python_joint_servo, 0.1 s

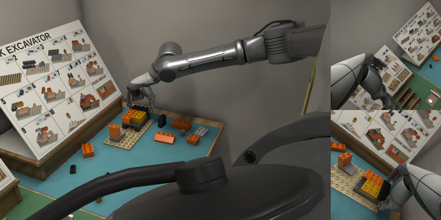R joints 48 57 -62 79 62 -38 22, 751 -382 50, 0 0 -100, 96 28 0, 39, tips 12 12 134, 16 87 135, 7 49 68, -11 47 60. L joints 58 49 -33 128 53 -110 67, 607 186 370, 0 0 -100, -100 0 0, 104, tips 9 10 133, 25 -112 135, 6 -113 135, -11 -113 131. Torso joints 733. Base. Camera 87 282 581, 55 -67 -50, -77 -63 0
right.servo_j([0.837, 0.994, -1.084, 1.380, 1.074, -0.663, 0.378])
right.gripper.move(0.039)
right.move_thumb(0.012, 0.012, 0.134)
right.move_index(0.016, 0.087, 0.135)
right.move_middle(0.007, 0.049, 0.068)
right.move_ring(-0.011, 0.047, 0.060)
left.servo_j([1.017, 0.849, -0.571, 2.237, 0.922, -1.915, 1.174])
left.gripper.move(0.104)
left.move_thumb(0.009, 0.010, 0.133)
left.move_index(0.025, -0.112, 0.135)
left.move_middle(0.006, -0.113, 0.135)
left.move_ring(-0.011, -0.113, 0.131)
torso.move(0.733)
base.move(0.000, 0.000, 0.000)

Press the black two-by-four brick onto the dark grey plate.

right.servo_j([0.835, 1.003, -1.081, 1.395, 1.076, -0.668, 0.382])
right.gripper.move(0.040)
left.servo_j([1.018, 0.851, -0.567, 2.244, 0.925, -1.919, 1.177])
